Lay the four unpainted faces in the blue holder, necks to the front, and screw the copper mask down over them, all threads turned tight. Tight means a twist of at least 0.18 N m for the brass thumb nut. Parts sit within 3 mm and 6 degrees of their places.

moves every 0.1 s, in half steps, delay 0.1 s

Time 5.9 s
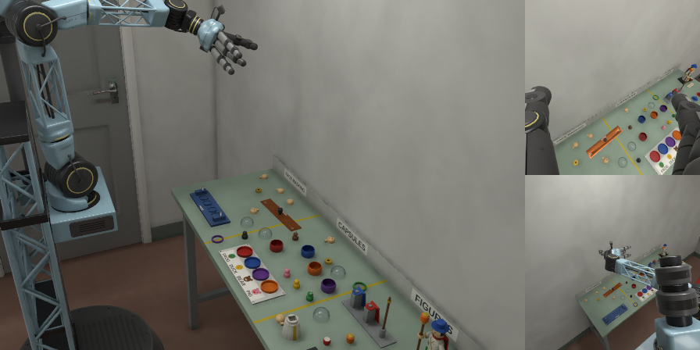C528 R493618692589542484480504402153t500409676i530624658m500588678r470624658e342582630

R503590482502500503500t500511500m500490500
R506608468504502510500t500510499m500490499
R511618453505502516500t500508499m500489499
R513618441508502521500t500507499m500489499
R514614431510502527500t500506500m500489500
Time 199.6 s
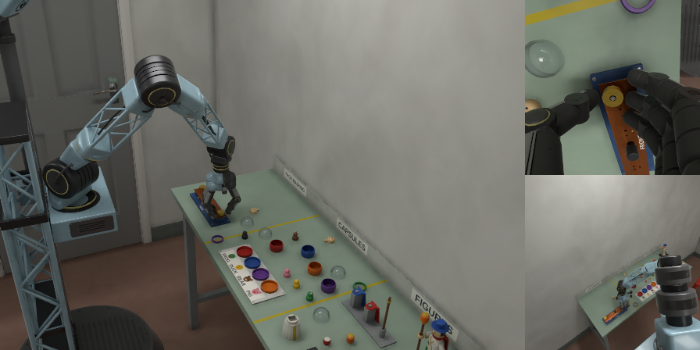C528 R471768682499600500401499484033t500471676i530527678m500527678r470527678e432618610

R500500500500444500500
R500500500500424500500
R498500501500414500500
R498500501500410500500
R500500500501408502500
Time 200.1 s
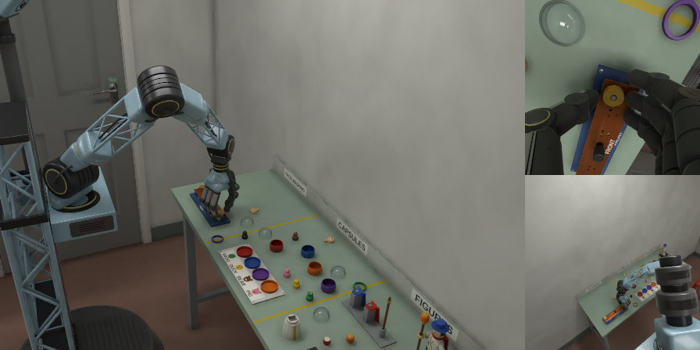C528 R471768682499600499428499430033t500471676i530527678m500527678r470527678e435623603

R500500500501408502500
R500500500502408499500
R498500501502410499500e516542462
R497502499500412500500
R500502500501412502500
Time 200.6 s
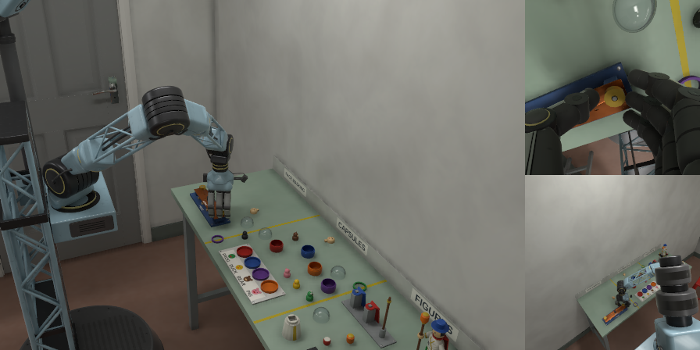C528 R471768682500600499505499400033t500471676i530527678m500527678r470527678e440633593

R498500501501412502500
R500502500500414500500
R499502498500414500500
R499500498500414500500t500499500
R499500498500414500500
